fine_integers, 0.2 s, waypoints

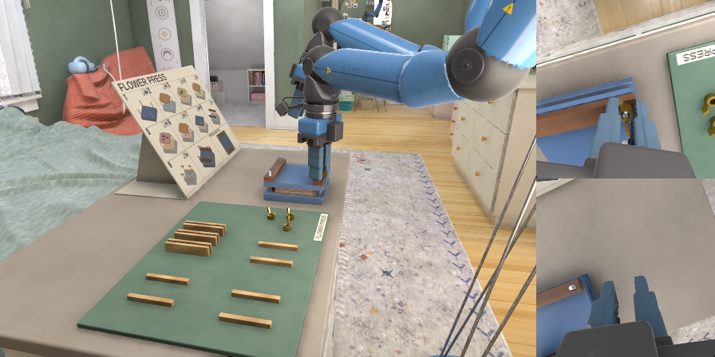R 539 -314 163, 34 -7 -94, -20 -98 0, 20. L 451 -112 73, 0 0 -100, 43 90 0, 14. Base. Camera 354 680 362, 24 -90 -36, -97 -25 -2
53869,-31355,16264,30417,-3136,5475,1967,45117,-11181,7250,6969,30599,-26,1445,0,0,0

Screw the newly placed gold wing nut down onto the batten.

53881,-31359,16253,30417,-3136,5475,1967,45137,-11199,7240,7364,30510,-28,1050,8,-13,0
